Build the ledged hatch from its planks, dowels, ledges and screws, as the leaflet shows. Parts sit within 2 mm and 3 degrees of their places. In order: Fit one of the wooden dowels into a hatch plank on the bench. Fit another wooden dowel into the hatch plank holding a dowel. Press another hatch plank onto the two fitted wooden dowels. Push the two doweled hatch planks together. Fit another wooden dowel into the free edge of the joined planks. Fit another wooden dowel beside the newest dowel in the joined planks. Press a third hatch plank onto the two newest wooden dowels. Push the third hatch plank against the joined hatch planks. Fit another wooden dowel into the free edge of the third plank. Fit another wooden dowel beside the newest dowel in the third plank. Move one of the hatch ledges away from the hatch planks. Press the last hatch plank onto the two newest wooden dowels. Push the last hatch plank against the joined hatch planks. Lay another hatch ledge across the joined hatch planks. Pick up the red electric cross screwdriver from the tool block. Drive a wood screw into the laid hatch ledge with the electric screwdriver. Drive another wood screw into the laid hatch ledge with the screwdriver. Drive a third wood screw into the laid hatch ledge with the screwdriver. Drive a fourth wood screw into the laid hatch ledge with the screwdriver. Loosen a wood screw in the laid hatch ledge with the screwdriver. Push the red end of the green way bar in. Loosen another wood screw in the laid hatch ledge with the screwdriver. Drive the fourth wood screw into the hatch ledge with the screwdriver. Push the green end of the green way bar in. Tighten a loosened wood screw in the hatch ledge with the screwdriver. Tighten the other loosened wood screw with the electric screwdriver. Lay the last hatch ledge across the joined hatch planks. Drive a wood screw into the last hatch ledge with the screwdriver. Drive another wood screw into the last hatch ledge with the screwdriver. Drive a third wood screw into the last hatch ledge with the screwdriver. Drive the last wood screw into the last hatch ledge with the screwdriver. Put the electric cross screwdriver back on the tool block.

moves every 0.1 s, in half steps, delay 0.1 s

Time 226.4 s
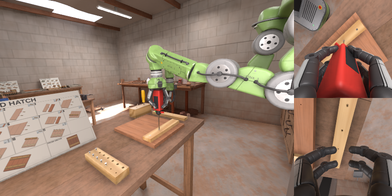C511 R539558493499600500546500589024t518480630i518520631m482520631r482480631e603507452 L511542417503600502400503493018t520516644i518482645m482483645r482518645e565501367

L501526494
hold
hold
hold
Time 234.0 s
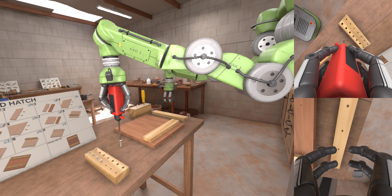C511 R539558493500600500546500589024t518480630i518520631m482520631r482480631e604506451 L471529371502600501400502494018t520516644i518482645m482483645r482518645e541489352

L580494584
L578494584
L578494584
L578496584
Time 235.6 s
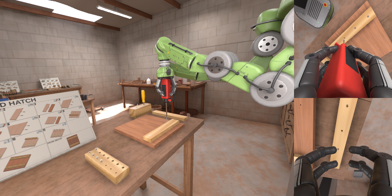C511 R539558494500600500546500589024t518480630i518520631m482520631r482480631e604506451 L524531432503600500400503493018t520516644i518482645m482483645r482518645e569495376

hold
hold
hold
hold
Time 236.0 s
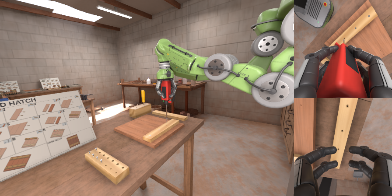C511 R539558493500600500546500589024t518480630i518520631m482520631r482480631e604506451 L524533432503600501400503494018t520516644i518482645m482483645r482518645e569496375

L499498496
hold
L501496494
hold
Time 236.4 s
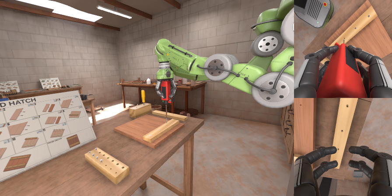C511 R539558494500600500546500589024t518480630i518520631m482520631r482480631e604506451 L524533432503600501400503494018t520516644i518482645m482483645r482518645e569497375

hold
hold
L501504494
L499510493t498470483i499544472m499543471r499458473e499504496
L501514494e502504496
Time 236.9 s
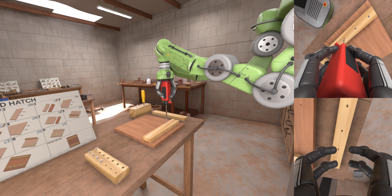C511 R539558494500600500546500589024t518480630i518520631m482520631r482480631e604506451 L523534431503600501400503494018t520516644i518482645m482483645r482518645e569497375

L502512496
L502516496
L502518496
L502520496
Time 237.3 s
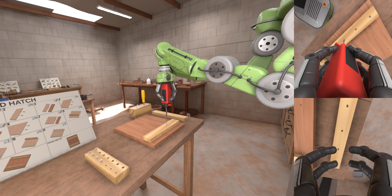C511 R539558494500600500546500589024t518480630i518520631m482520631r482480631e604505451 L523538431503600501400503494018t520516644i518482645m482483645r482518645e569500374

L502524496
L502524493e500514497
L502526490e501512494
L501528492e502512496
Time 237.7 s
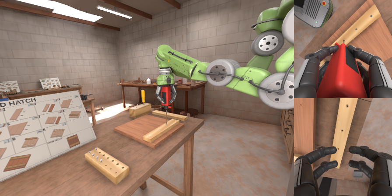C511 R540558493499600500546500589024t518480630i518520631m482520631r482480631e604505451 L524540430502600502400503494018t520516644i518482645m482483645r482518645e570501373

L501530494e499510498
Le500510500
hold
L501532494
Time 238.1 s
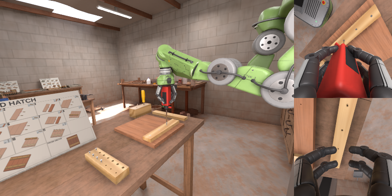C511 R540558493499600500546500589024t518480630i518520631m482520631r482480631e604505452 L524540430502600502400502493018t520516644i518482645m482483645r482518645e570501373

hold
hold
L501534494
hold
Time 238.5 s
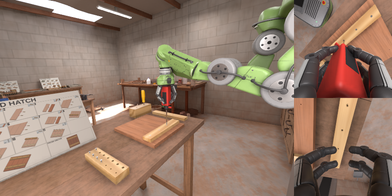C511 R540558493499600500546500589024t518480630i518520631m482520631r482480631e604505451 L524540430502600502400503493018t520516644i518482645m482483645r482518645e569501373

hold
L503536495
hold
hold
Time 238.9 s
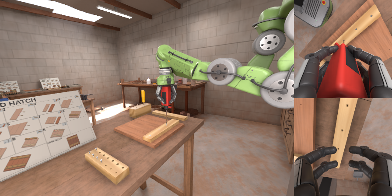C511 R540558493499600500546500589024t518480630i518520631m482520631r482480631e603505452 L524540430502600502400503493018t520516644i518482645m482483645r482518645e569501373

L501538494
hold
hold
L501540494
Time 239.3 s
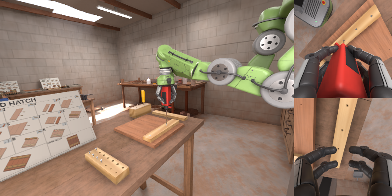C511 R540558493499600500546500589024t518480630i518520631m482520631r482480631e603505452 L524540430502600502400502493018t520516644i518482645m482483645r482518645e569501373

hold
hold
L501542494
hold
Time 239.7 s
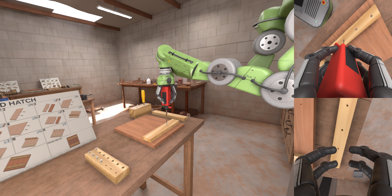C511 R540558493499600500546500589024t518480630i518520631m482520631r482480631e603505452 L523540430502600502400502493018t520516644i518482645m482483645r482518645e569501373

L502544493
hold
hold
L501546494
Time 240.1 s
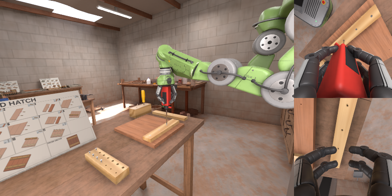C511 R540558493499600500546500589024t518480630i518520631m482520631r482480631e603505452 L524540430502600502400502493018t520516644i518482645m482483645r482518645e569501373

hold
hold
L501548494
hold
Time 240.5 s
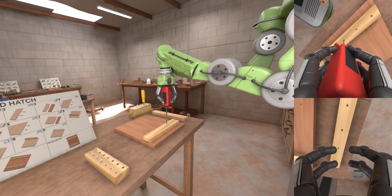C511 R540558493499600500546500589024t518480630i518520631m482520631r482480631e603505452 L524540430502600503400502493018t520516644i518482645m482483645r482518645e569501373

L501550494
hold
hold
hold
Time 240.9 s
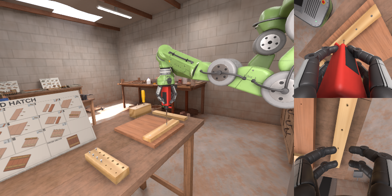C511 R540558493499600500546500589024t518480630i518520631m482520631r482480631e603505452 L524540430502600503400502493018t520516644i518482645m482483645r482518645e569501373

hold
hold
hold
hold
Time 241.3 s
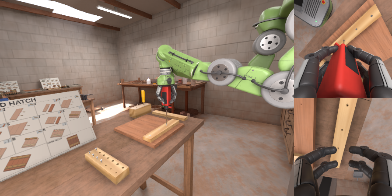C511 R540558493499600500546500589024t518480630i518520631m482520631r482480631e603505452 L524540430502600503400502493018t520516644i518482645m482483645r482518644e569501373

L501536494
L501524494
L499508498
L500494500
